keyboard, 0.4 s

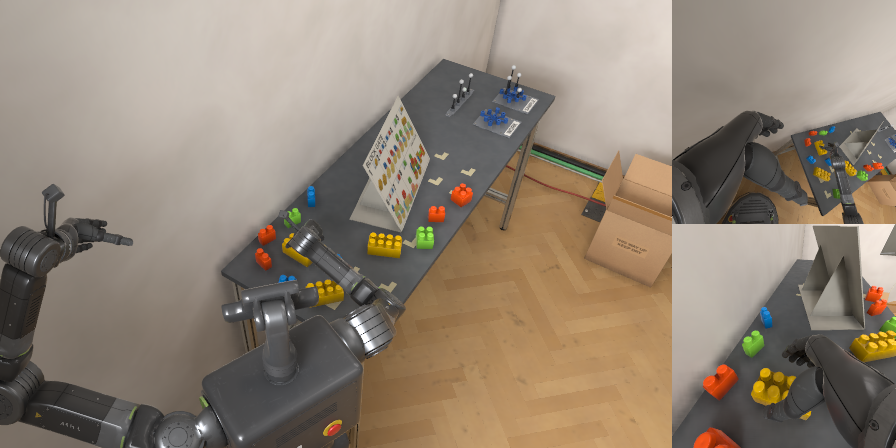R -119 1451 1338, -45 82 36, 62 0 79, 80, tips 15 -1 125, 21 94 126, 4 94 126, -12 95 122, -27 94 107. L -452 903 841, 68 58 46, 70 -30 -65, 96, tips 15 12 123, 21 -106 124, 4 -106 125, -13 -107 122, -28 -104 102. Base. Camera 1540, 0 72 69, 100 0 0

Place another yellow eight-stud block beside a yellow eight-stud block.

R> d2 f43 x25 thumb 0 14 0 index 0 -14 0 middle 0 -14 0 ring 0 -13 0 little 0 -16 2
